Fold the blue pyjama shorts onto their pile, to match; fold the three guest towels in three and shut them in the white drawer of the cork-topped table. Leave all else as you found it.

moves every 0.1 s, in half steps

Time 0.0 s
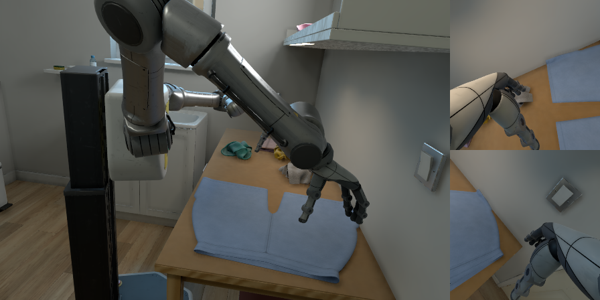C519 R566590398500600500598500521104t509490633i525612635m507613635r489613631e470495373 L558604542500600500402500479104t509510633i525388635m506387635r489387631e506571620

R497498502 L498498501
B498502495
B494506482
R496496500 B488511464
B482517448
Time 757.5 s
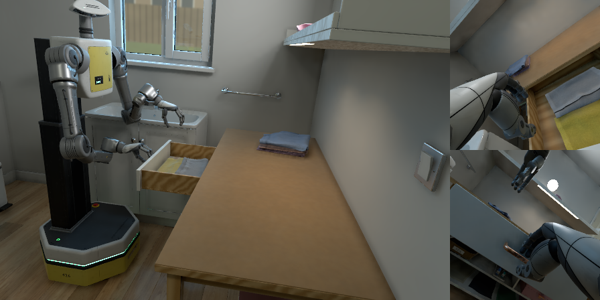C519 R410666645570571490570429490025t515530635i525572635m506571635r489572631e346626569 L439620675526597500403526499060t512487634i525411636m507411636r489410631e359628734

hold
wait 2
Rt501505500i500497500m500498501r500497500
Rt501506500i500495500m500496501r500495500
Rt501506500m500495500
Rt501505500i500495500m500494500r500495500
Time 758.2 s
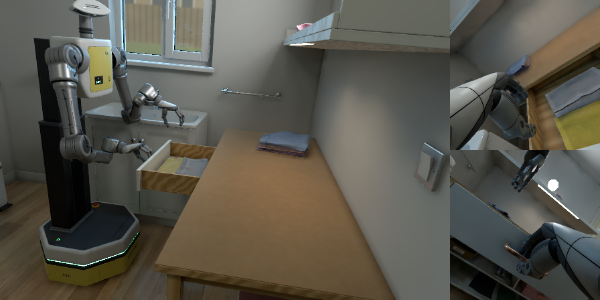C519 R410666645570571490570429490016t516536635i525567635m506567636r489568631e346626569 L439620675526597500403526499060t512487634i525411636m507411636r489410631e359628734

Rt501505500i500495500m500494500r500495500
Rt501505500i500495500m500495500r500495500
Rt500503500i500495500m500494500r500495500
Rt500500499i500495500m500494500r500495500
Ri500495500m500494500r500495500
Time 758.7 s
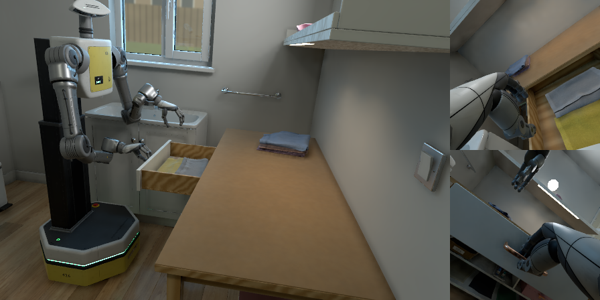C519 R410666645570571490570429490004t517539635i525560636m506559636r489561632e346626569 L439620675526597500403526499060t512487634i525411636m507411636r489410631e359628734

Rt500503499i500497500m500498499r500499500
Rt502516495i499494497m500497497r500498499
Rt503528490i497488494m499494496r500496498
Rt504535484i496483492m499490495r500494498
Rt504532485r500494497
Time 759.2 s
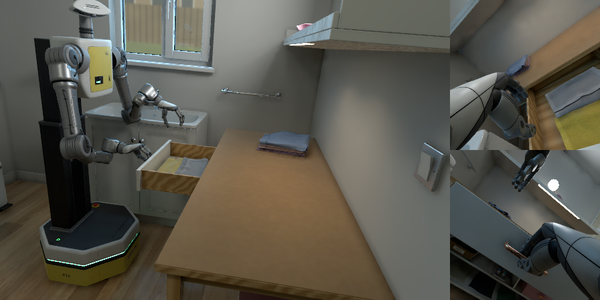C519 R410667645570571490570429491000t517543634i523557635m506557635r488559632e346626569 L439621675526597500403526499060t512487634i525411636m507411636r489410631e359628734

Rt503531485i499483492m500491495r500493497
Rt503530485m500493496
Rt503530485i497485492 L497498499
Rt503530485i492487493m500495497
Rt503529486
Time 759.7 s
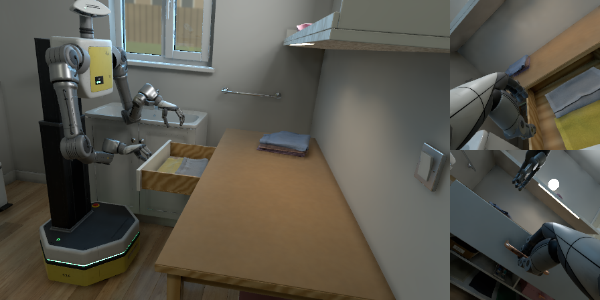C519 R411668645570571490570430491000t518545633i524555634m506554634r488557631e346626569 L439621675526597500403526499060t512487634i525411636m507411636r489410631e359628734

Rt502529486
Rt502529486
Rt502529486m499496498
Rt502529486
Rt502529486
Rt502529486r501495498
Rt502529486i494486493
Rt502529486
R498488504t502529486
R506488501t502529486r500494497
